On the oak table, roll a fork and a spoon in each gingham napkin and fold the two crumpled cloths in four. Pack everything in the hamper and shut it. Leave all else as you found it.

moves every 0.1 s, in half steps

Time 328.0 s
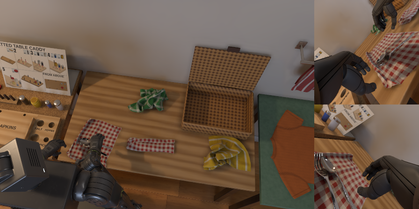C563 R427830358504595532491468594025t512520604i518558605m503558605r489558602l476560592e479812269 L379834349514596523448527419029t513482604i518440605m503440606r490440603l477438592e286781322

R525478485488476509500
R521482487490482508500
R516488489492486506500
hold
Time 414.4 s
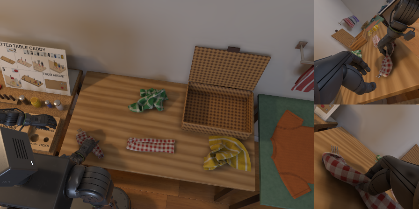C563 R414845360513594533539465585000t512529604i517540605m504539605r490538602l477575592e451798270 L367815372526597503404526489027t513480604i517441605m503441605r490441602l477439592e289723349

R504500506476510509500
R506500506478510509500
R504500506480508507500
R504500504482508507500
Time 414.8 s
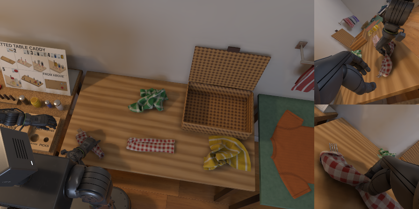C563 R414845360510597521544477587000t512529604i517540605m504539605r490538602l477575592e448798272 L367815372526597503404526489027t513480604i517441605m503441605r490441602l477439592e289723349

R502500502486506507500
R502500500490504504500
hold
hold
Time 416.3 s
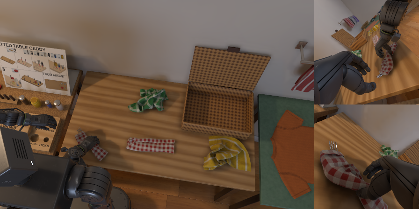C563 R414845361508599515547483587034t513516605i518563605m503562606r489561602l477564592e446798273 L367815372526597503404526489027t513480604i517441605m503441605r490441602l477439592e289723349

hold
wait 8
R504482498500496500500
R504466496498492502500
R510446496496488502500
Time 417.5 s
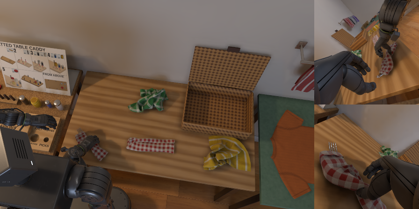C563 R415843361508599515545483588033t513516605i518562606m503562606r489563602l477564592e447798272 L367815372526597503404526489027t513480604i517441605m503441605r490441602l477439592e289723349

R514436493494482502500
R522440495494474502500e548500496
R528452495496464500500e568500499
R536464494498458500500
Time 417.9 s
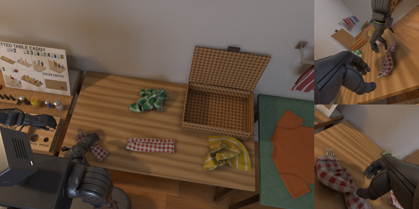C563 R417834360505599513534487593033t513516605i518562606m503562606r489563602l477564592e453798271 L367815372526597503404526489027t513480604i517441605m503441605r490441602l477439592e289723349

R540472496498456500500
R544474496498454500500
R546476496498454500500
R544476496498454500500
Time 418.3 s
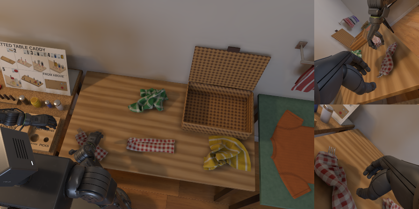C563 R423830359502599512510488599033t513516605i518562606m503563606r489563602l477564592e468796272 L367815372526597503404526489027t513480604i517441605m503441605r490441602l477439592e289723349

R544476496498454500500
R544476496498454500500
R546476496498456500500
R546476496498456500500
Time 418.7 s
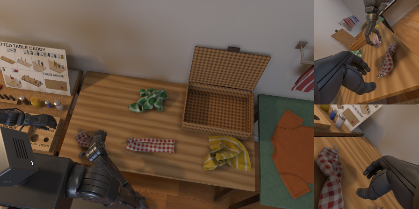C563 R430827359499599511485489598033t513516605i518562606m503563606r489563602l477564592e484791274 L367815372526597503404526489027t513480604i517441605m503441605r490441602l477439592e289723349

R546476496496456500500
R546476496496454500500
R544476496496454500500
R542478496498458500500
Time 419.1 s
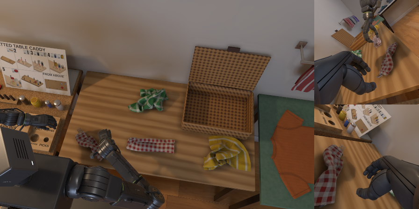C563 R437823359497600509460491591033t513516605i518562606m503563606r489563602l477564592e500782279 L367815372526597503404526489027t513480604i517441605m503441605r490441602l477439592e289723349

R538478496498462502500
R532482497498468502500
R526486497498474500500
R518490499
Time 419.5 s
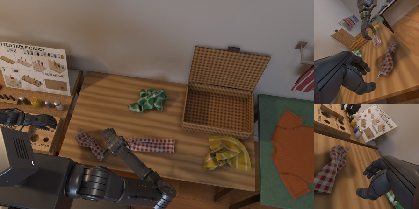C563 R442820358495600507444491582033t513516605i518562606m503563606r489563602l477564592e511773283 L367815372526597503404526489027t513480604i517441605m503441605r490441602l477439592e289723349

R510494500500492500500
hold
hold
hold
hold
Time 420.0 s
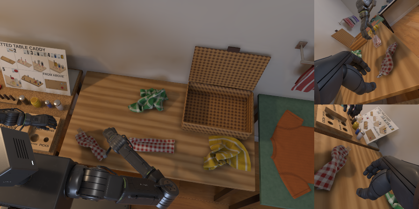C563 R444819358495600507441491580033t513516605i518562606m503563606r489563602l477564592e512771284 L367815372525597503404526489027t513480604i517441605m503441605r490441602l477439592e289723349

hold
R498500496
hold
hold
R500500498
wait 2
B500497500
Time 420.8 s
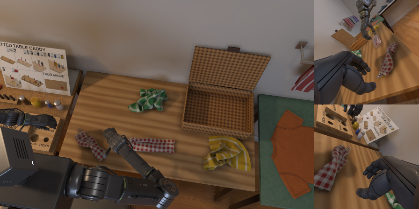C563 R443820358495600507441491580033t513516605i518562606m503563606r489563602l477564592e512771284 L367815372526597503404526489027t513480604i517441605m503441605r490441602l477439592e289723349

B500490500
B500480501
B500469501
B500459501
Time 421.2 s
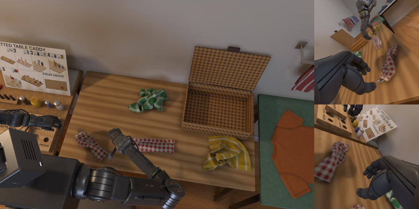C563 R452819357495600507441492580033t513516605i518562606m503563606r489563602l477564592e520771283 L376815370526597503404526489027t513480604i517441605m503441605r490441602l477439592e296723347

B500450501
L504498498500500500500 B501443502
B501438502
B500435502
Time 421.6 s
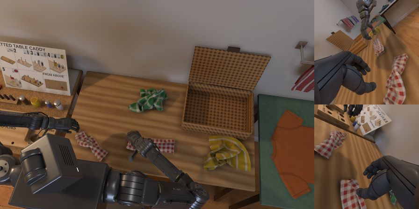C563 R477820354495600507440491580033t513516605i518562606m503563606r489563602l477564592e543771280 L400815367526597503404526488027t513480604i517441605m503441605r490441602l477439592e319723344

B500434501
B500434502
B501436502
B500440502
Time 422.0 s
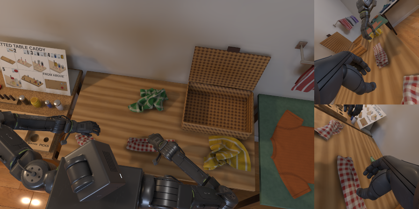C563 R504820350494600507440491579033t513516605i518562606m503563606r489563602l477564592e570771277 L427814363526597504404526488027t513480604i517441605m503441605r490441602l477439592e346723339

B500446501
B500453501
B501462501
B500472501
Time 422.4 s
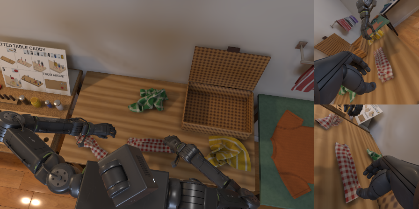C563 R522820348494600507440491579033t513516605i518562606m503563606r489563602l477564592e590771275 L446814360525597504404526487027t513480604i517441605m503441605r490441602l477439592e366723336

B500483500
hold
hold
B500500500
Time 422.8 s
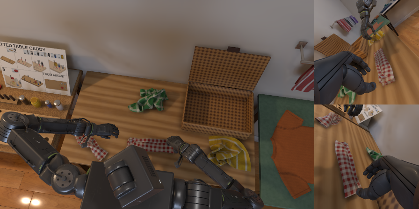C563 R524819347495600507440491579033t513516605i518562606m503563606r489563602l477564592e594771274 L448815360526597504404526487027t513480604i517441605m503441605r490441602l477439592e370723335

B500504500
B500515500
B500530499
B500543499
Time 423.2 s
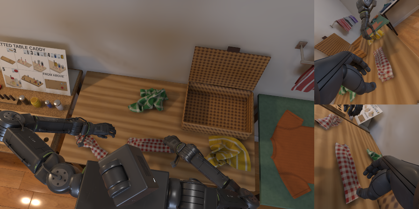C563 R518820348494600507440491579033t513516605i518562606m503563606r489563602l477564592e588771275 L442814361525597504404525488027t513480604i517441605m503441605r490441602l477439592e364723336

B500552499
B500555499
B500552499
B500543499
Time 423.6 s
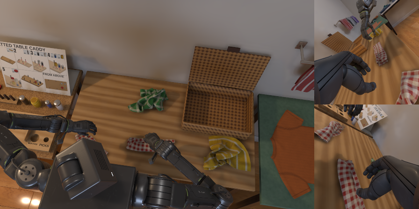C563 R493819351495600507440492579033t513516605i518562606m503563606r489563602l477564592e567771277 L417815364526596503404526488027t513480604i517441605m503441605r490441602l477439592e343723340

B500531500
B500516500
hold
hold
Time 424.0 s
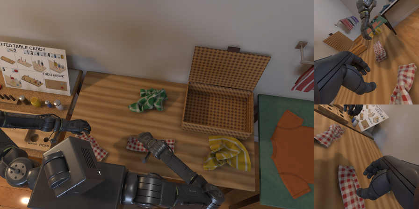C563 R488820352495600507440491579033t513516605i518562606m503563606r489563602l477564592e558770278 L412814365526597503404526488027t513480604i517441605m503441605r490441602l477439592e334723341

hold
hold
hold
hold
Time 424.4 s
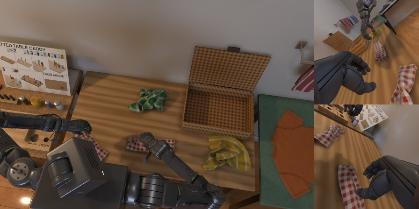C563 R489819352495600507440491579033t513516605i518562606m503563606r489563602l477564592e558771278 L412815365526597504404526488027t513480604i517441605m503441605r490441602l477439592e335723341

hold
hold
R504506500500508500500 L512500499
R504512502498516500500t500494500i500506500m500506500r500506500l500506500 L522502501500502500500
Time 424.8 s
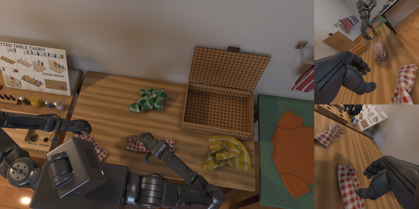C563 R489820352495600507441491581033t513516605i518562606m503563606r489563602l477564592e558771278 L413815365526597504404526488027t513480604i517441605m503441605r490441602l477439592e335723341

R506522504498526500500 L536506502500504498500
R506528506496532498500 L546508504
R508532506496536498500 L552508504500504496500
R508532506496538498500 L554508504502504496500
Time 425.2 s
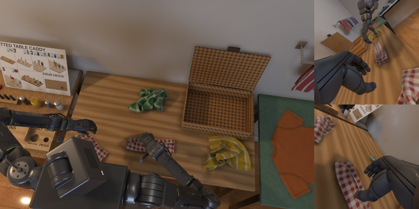C563 R490824353496600505456494590045t513511605i518568606m503568606r489568602l477570592e554776276 L420816366527596503404527490027t513480604i517441605m503441605r490441602l477439592e338726345

R510532506496538498500 L554508504502506496500
R508534506496538498500 L556508503
R508534508496540498500 L556508503500506498500
R508534506496540498500 L556508503500506498500
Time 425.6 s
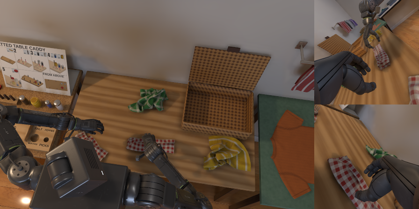C563 R491830355498600503476496597045t513511605i518568606m503568606r489568602l477570592e547782272 L429817367528596502404528493027t513480604i517441605m503441605r490441602l477439592e343730350

R508532508496540498500 L554508506
R508534506496538498500 L554508506500504496500
R508532506496536498500 L550508504500504496500
R508530506496532498500 L548506504502504496500
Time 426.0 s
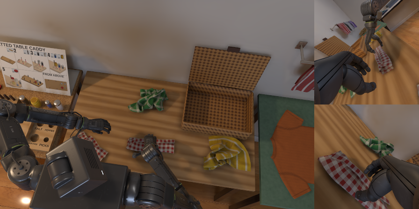C563 R493835356499600501497499600045t513511605i518568606m503568606r489568602l477570592e538787270 L438819368530595501405530495027t513480604i517441605m503441605r490441602l477439592e349734354

R506524504498528498500 L540504502502504498500
R504518504498522498500 L532504503
L520502499
R502506500500508498500
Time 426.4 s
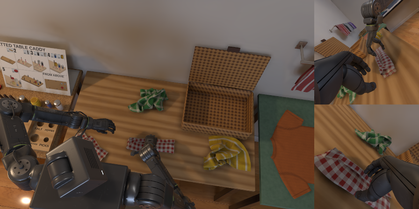C563 R494838357499600500508500600045t513511605i518568606m503568606r489568602l477570592e533790269 L443820368531595501405531497027t513480604i517441605m503441605r490441602l477439592e353736356

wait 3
R500498498
hold
hold
L498500500
R500498498
